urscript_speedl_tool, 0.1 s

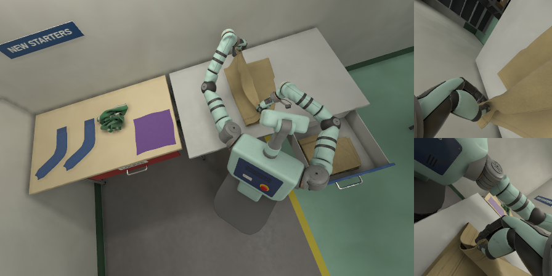R 179 1103 595, -16 99 -4, -96 -17 -21, 0, tips 8 39 101, 18 45 104, 4 51 107. L 75 999 987, -13 96 24, -89 0 -46, 0, tips 12 -38 102, 14 -50 105, 3 -48 104. Base. Camera 1986, -13 92 37, 99 14 0

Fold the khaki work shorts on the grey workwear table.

speedl(in_tool([0.002, -0.005, -0.004, 0.00, 0.00, 0.00]), a=5) # right
rq_move(255) # right
set_thumb([0.000, 0.000, 0.000]) # right
set_index([0.000, 0.000, 0.000]) # right
set_middle([0.000, 0.000, 0.000]) # right
speedl(in_tool([0.017, -0.027, 0.010, 0.00, 0.00, 0.00]), a=5) # left
rq_move(255) # left
set_thumb([0.000, 0.000, 0.000]) # left
set_index([0.000, 0.000, 0.000]) # left
set_middle([0.000, 0.000, 0.000]) # left
set_base([0.000, 0.000, 0.00])
